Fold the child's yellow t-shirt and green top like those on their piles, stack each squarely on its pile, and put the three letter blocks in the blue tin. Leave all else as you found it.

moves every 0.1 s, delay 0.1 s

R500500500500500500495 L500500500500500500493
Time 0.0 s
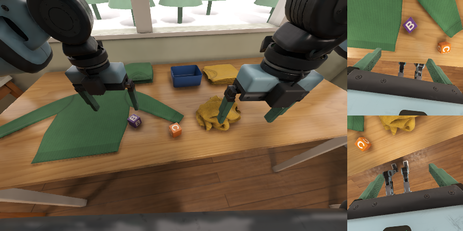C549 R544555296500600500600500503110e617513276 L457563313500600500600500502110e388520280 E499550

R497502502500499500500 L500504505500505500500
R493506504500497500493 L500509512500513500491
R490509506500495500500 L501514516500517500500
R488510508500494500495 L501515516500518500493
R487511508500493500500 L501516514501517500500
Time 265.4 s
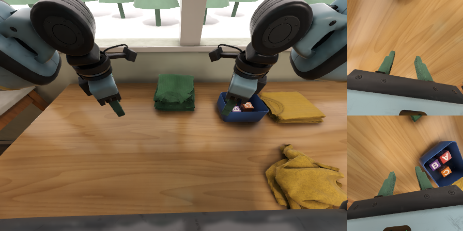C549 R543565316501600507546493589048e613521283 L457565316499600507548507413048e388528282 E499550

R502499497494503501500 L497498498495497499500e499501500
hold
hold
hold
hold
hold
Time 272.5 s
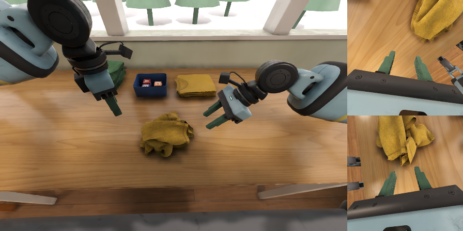C549 R529581315442582499499500600045e626544273 L456564315500600501551500414048e388529282 E499550

hold
hold
R491502493500500493497
R483503486500500487495
R481503485500500485500
R483503486500500485500
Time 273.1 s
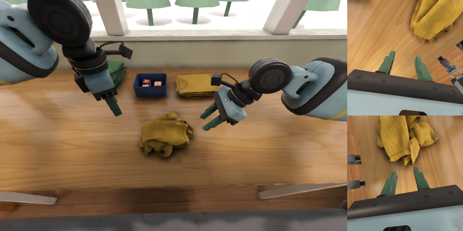C549 R524582311453588499498500600040e619540280 L456564315500600501551500414048e388529282 E499550

R484504487500500486500
R485504488500500487497
R487504490500500488500
R489504491500499489500e473488515
R490505493500500490500e475490513
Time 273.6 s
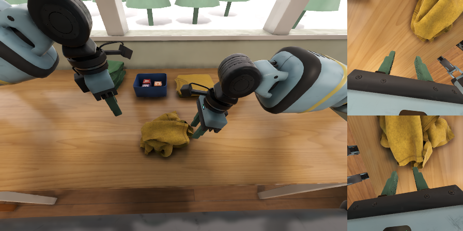C549 R516584305476597500499500600037e604534291 L456564315500600501551500414048e388529282 E499550

R492506495500500491500e476493511
R494508496500500492500e479496509
R494511497500500493500e480498508
R495516497500500493500
R496518498500500494500
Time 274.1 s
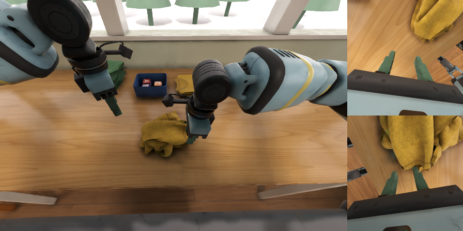C549 R512589302492600500498500600037e593532296 L456564315500600501551500414048e388528282 E499550

R497521498500500495500
R498522499500500495500
R499514499
hold
R500500500
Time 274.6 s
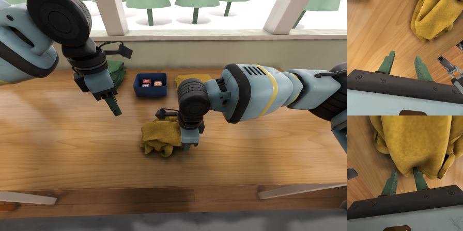C549 R511598302500600500499500600037e588536297 L456564315500600501551500414048e388528282 E499550

hold
hold
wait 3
R500500501500499500490
R500500502500499500481
hold
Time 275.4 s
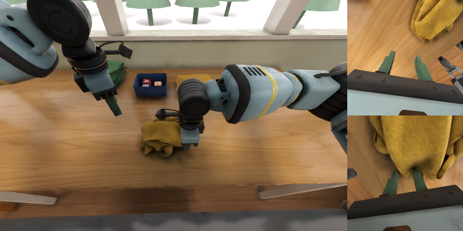C549 R511598302500600500498500600019e588536298 L456564315500600501551500414048e388529282 E499550

R500500501501500500490
R500499501
R500499501
R500500501500500500497
hold
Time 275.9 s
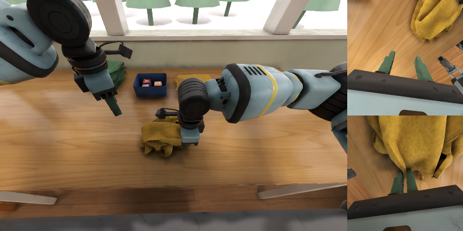C549 R511598303500600501498499600004e588535298 L456564315500600501551500414048e388529282 E499550

hold
R499499501
hold
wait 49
R501487501500500501500
R501474502500500503500
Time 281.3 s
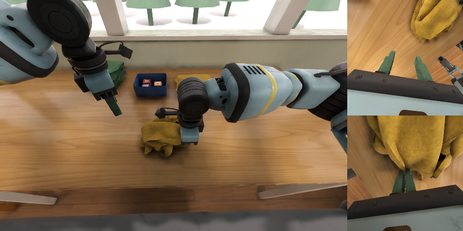C549 R511597303500600500498500600004e588534297 L456564315500600501551500414048e388529282 E499550

R501468503501500504500e511482495
R501467504502501505500
R500466505502501506500
R500466505502500507500
R500464505502500508500
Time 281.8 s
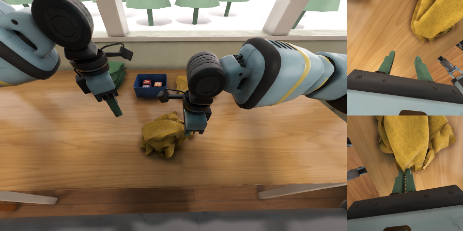C549 R511580305491600503499497600004e594528295 L456565315500600500551500414048e388529282 E499550

R500463506502500508500
R499462506503500509500
R499460507504500510500e512486491
R498458508504500512500
R498455509505500514500
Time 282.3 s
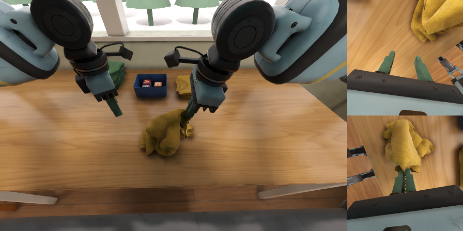C549 R511558309473596509500491600004e601521290 L456564315500600501551500414048e388529282 E499550

R498453510506500516500
R498453510506500517500
R498454511506500517500e513497491
R497455510505500516500e512495491
R498457509505500515500
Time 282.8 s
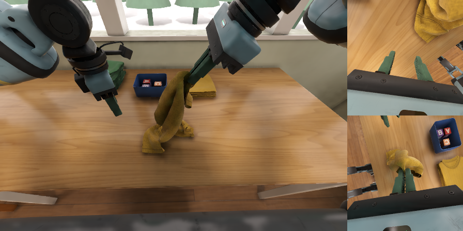C549 R509533314446582518504481598004e608518285 L456564315500600501551500414048e388529282 E499550

R498460508505500514500
R498463508505500513500
R498465508504500513500
R498466507504500512500
R498467507504500511500e502498498
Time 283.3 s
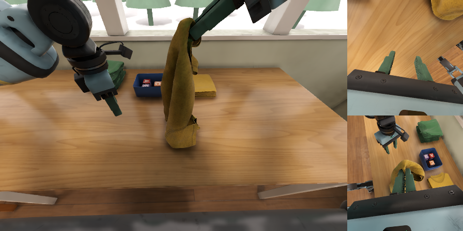C549 R508511318427564525510474596004e610518284 L456564315500600501551500414048e388529282 E499550

R497468507504500511500e501496498
R498469506504500511500
R498471506504500510500
R497473506503500510500
R497474505503500510500
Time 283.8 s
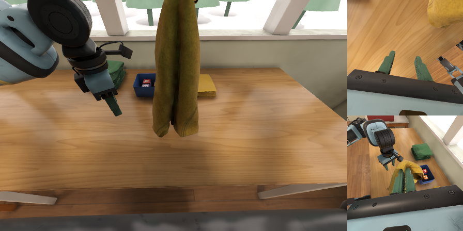C549 R507494322416547528515470594004e609517284 L456564315500600501551500414048e388529282 E499550

R498477505503501508500
R499486503502501505500
hold
R500500500
hold
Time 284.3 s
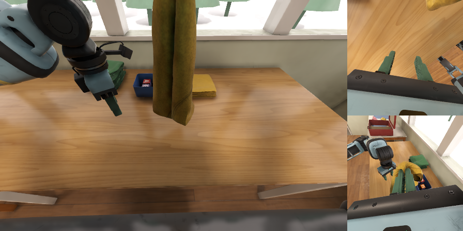C549 R506487323412537530519468593004e609517284 L456564315500600501551500414048e388529282 E499550

hold
hold
hold
hold
hold
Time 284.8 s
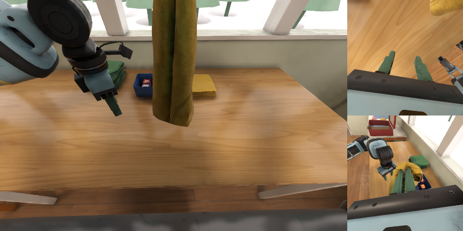C549 R506487323412537530519468593004e609517284 L456564315500600501551500414048e388529282 E499550

hold
hold
hold
hold
hold
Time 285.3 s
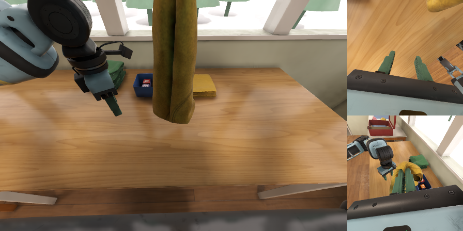C549 R506487323412537530519468593004e609517284 L456564315500600501551500414048e388529282 E499550

hold
hold
hold
hold
hold
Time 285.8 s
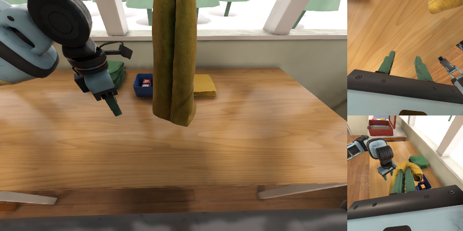C549 R506487323412537530519468593004e609517284 L456564315500600501551500414048e388529282 E499550

hold
hold
hold
hold
hold
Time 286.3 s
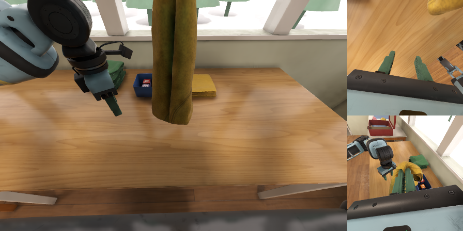C549 R506487323412537530519468593004e609517284 L456564315500600501551500414048e388529282 E499550

hold
hold
hold
hold
hold
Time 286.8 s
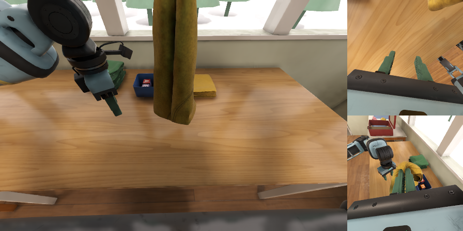C549 R506487323412537530519468593004e609517284 L456564315500600501551500414048e388529282 E499550

hold
hold
hold
hold
E500497
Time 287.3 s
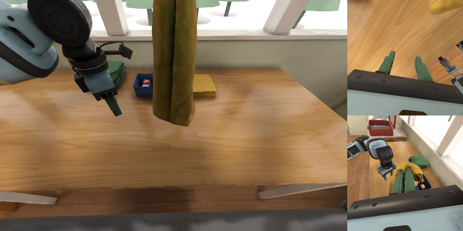C549 R506487323412537530519468593004e609517284 L456564315500600501551500414048e388529282 E499550

E499479
E497448
E496416
E495395
E495394
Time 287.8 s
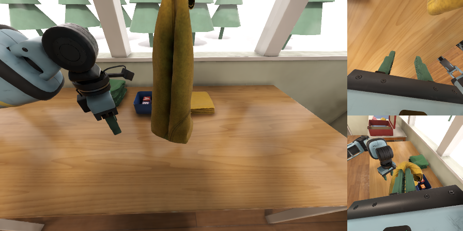C539 R505490321412537529518468593004e608521283 L455567312500600501552500415048e388532278 E498539

E496414
E498447
hold
hold
hold
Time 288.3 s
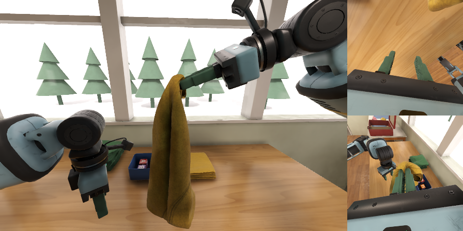C515 R503499318411537527516468594004e607530283 L453577308500600501554500416048e387541273 E497515

hold
hold
hold
hold
hold
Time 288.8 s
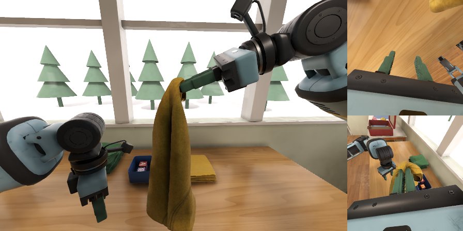C514 R503499318411537527516468594004e607530283 L453577308500600501554500416048e387541273 E497515

hold
hold
hold
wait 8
R500500502 B499500500
R500500503 B497500500
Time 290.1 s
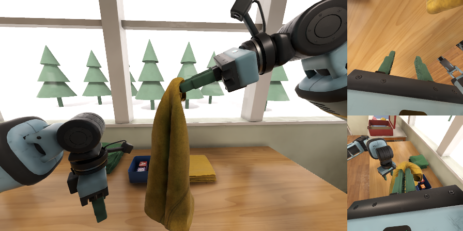C514 R503499319411537527516468594004e607530283 L453577308500600501554500416048e387541273 E497515

R500499504 B495500500
R499499506 B494500500
R499500508 B492500500
R500500510 B491500500
R500500510 B489500500
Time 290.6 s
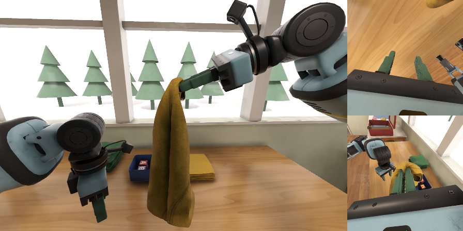C514 R503499323411538527515469594004e605530284 L453577308500600500554500416048e387541273 E497515

R500500511e496499502 B488500500
R499500513e497498501 B487500501
R499499514 B486500501
R499500515 B485500500
R500500515 B484500500
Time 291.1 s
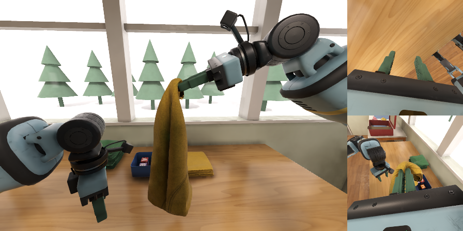C514 R503499329411538527515468594004e603530286 L453577308500600501554500416048e387541274 E497515

R500499516 B484500500
R499499516 B484500500
R499500516 B484500500
R499500516 B484500501
R500500515 B485500501
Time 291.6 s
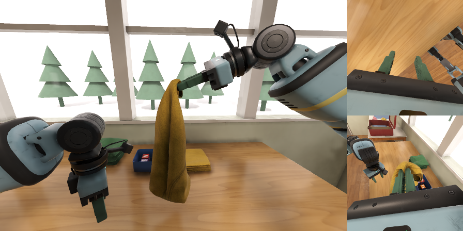C514 R502499339411538527515469594004e597530288 L453577308500600501554500416048e387541273 E497515

R500500514 B485500500
R499500515 B486500500
R499500514 B486500500
R499500512 B488500500
R500500511 B489501500
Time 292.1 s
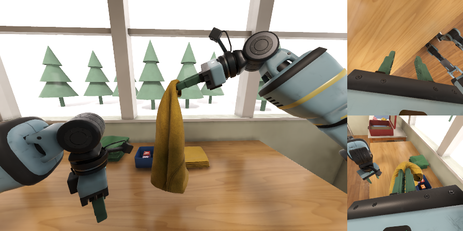C514 R502500346411538527515468594004e592530290 L453577308500600501554501416048e387541273 E497515

R500499510 B490500500
R499500509 B492500500
R500499506 B493500500
R500500505 B495500500
R500500503 B497500500
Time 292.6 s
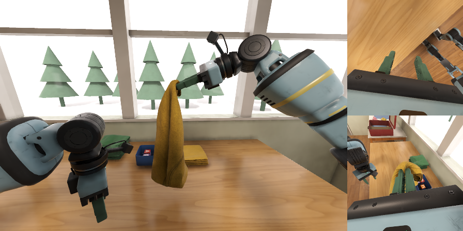C514 R502499350411538527515468594004e589529291 L453577308500600501554501416048e387541273 E497515

R500500502
hold
hold
hold
hold
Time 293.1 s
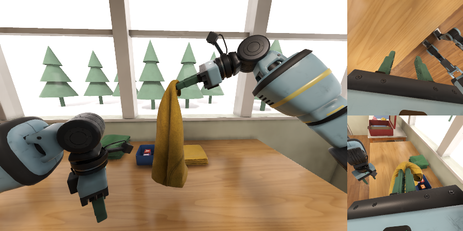C514 R502499351411538527515468594004e589529291 L453577308500600501554500416048e387541273 E497515

hold
hold
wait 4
R500500500500503500500 L495491505502501495500
R500500501500505500500 L491482510504502489500
R500499500500506500500 L489478511505503487500
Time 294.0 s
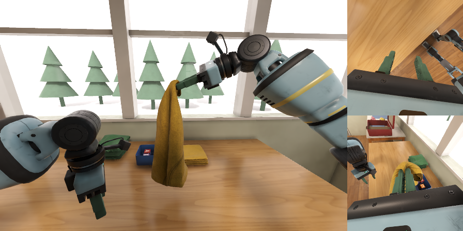C514 R502499351413538531519468593004e590529291 L451573310508600503553499415048e383542270 E497515

R500500500500507500500 L491479511505503488500
R501500502500508500500 L493479512505502488500
R501500502500509500500 L494479512505502488500
R501500501500509500500 L495480512506502488500
R501500501500509500500 L496481511506502487500
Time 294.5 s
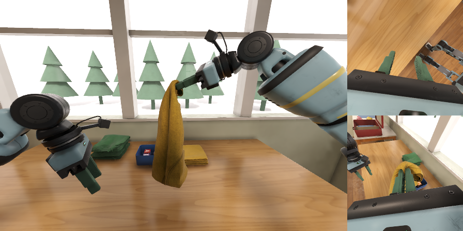C514 R502499352418538544533469589004e593528289 L447561316531594512548496412048e377543264 E497515

R502500501500510500500 L497481511505502488500
R501500501500510500500 L499481511505502488500
R501499501500510500500 L501482511506502488500e494501493
R501499501500510500500 L501483511506502488500
R502500501500511500500 L502483511505501488500
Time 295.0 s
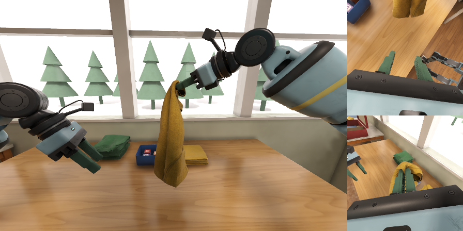C514 R503500352427538557548468582004e595526287 L447553322550584519544494410048e374545262 E497515

R502501502500511500500 L504484511505501488500
R502499501501511500500 L505483511506501488500
R502500501500511500500 L506484510506501488500
R502499500500510500500e499489495 L507484510506501488500
R501500500500510500500 L508484511506501489500
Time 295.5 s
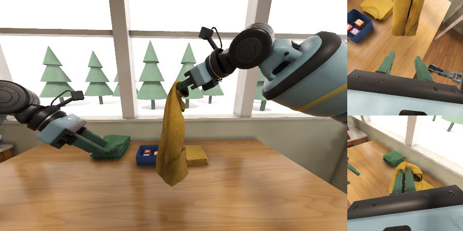C514 R504500353441537572565468569004e596520285 L450542329570566526540494408048e374548261 E497515

R502500501500510500500 L509484511506501489500
R502500501500510500500 L509484511506501488500
R502500501500510500500 L510485510506501488500
R501500500500510500500 L512485510506501488500e503504504
R502500500500509500500 L513486510506501488500
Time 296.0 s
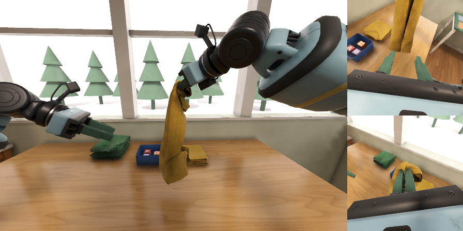C514 R505499353456537582577469556004e593515284 L455533334583547531537496407048e375551263 E497515

R502500500500509500500 L513486510506501489500
R502499500500508500500 L514486511506501489500
R501500500500508500500 L516487510506500488500
R502500500500507500500 L517488510506500488500
R501500499500506500500 L516488509506500489500
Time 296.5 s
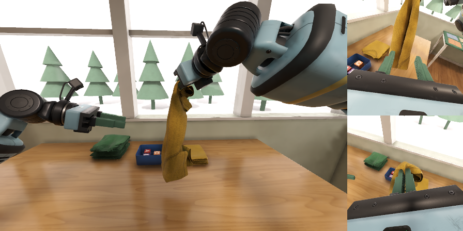C514 R505499353468537587584469544004e590513284 L463527339590526534535498407048e378555266 E497515

L510493506
R500500500 L504498502501500498500
L500499500
hold
hold
hold
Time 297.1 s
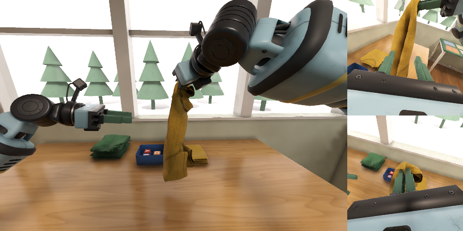C514 R506499353471537588586469541004e589512284 L466524341592517535535500406048e381558269 E497515

hold
hold
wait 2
L501501499
L509503496502497498500
L517506492503495495497
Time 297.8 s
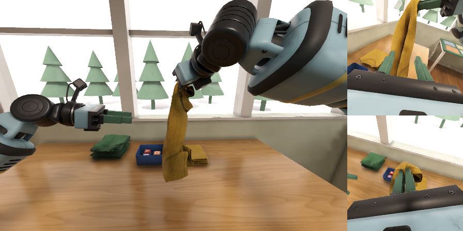C514 R506499353471537588586469541004e589512283 L467524341592517535536500407048e380559268 E497515

L520507490504494494500
L520506490504493494500
L520505492503493493500e493498493
L519503493502493493500e496495496
L517502494502493493500e498495498
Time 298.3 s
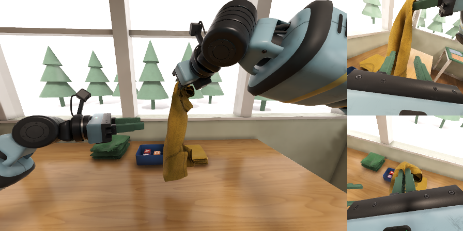C514 R506499353471537588586469541004e589512284 L478528336588504548548501412045e377560265 E497515

L516502496502494493496
L517501497502494494500
L518501497501494494500e516524512
L517500499501493493500e525539515
L517498501501492491500e532544515
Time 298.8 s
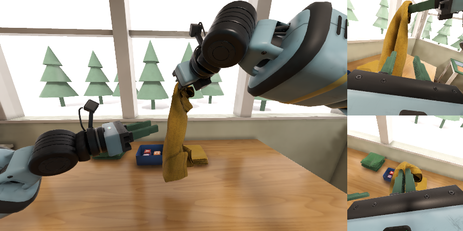C514 R506499353471537588586469541004e589512284 L487529334582492557557497418041e383569269 E497515

L518496502501491490500e538542515
L517497503501490490497
L517496503501490490500
L517495504501490490497
L517494505501489489497
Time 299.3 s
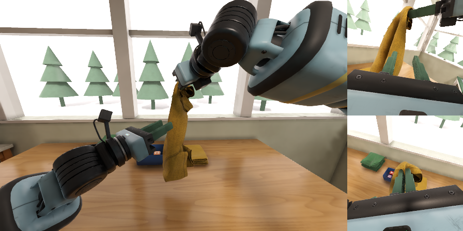C514 R506499353472537588586469541004e589512284 L497526335568477570569487429038e407590276 E497515

L517493506500489488500
L514494505500491490500
L508498503500495495500
hold
hold
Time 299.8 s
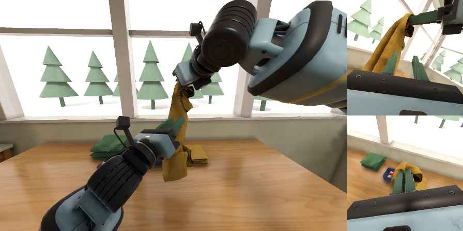C514 R506499353471537588586469541004e588512284 L503524338553468579576475439035e426599276 E497515

hold
hold
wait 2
L508497505
L516495511
L518495513
